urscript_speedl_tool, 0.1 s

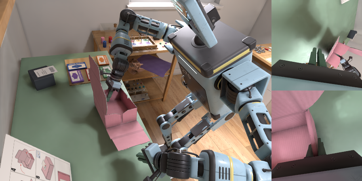R -88 738 769, -30 87 -38, -38 25 89, 9. L 89 679 387, -47 72 51, -50 -69 52, 5. Base. Camera 760, 7 65 76, 99 -10 0

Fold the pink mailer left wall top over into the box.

speedl(in_tool([-0.004, -0.003, -0.003, -0.09, -0.02, -0.03]), a=5) # right
rq_move(255) # right
speedl(in_tool([-0.036, 0.085, 0.125, -0.06, -0.37, 0.36]), a=5) # left
rq_move(227) # left
set_base([0.000, 0.000, 0.00])
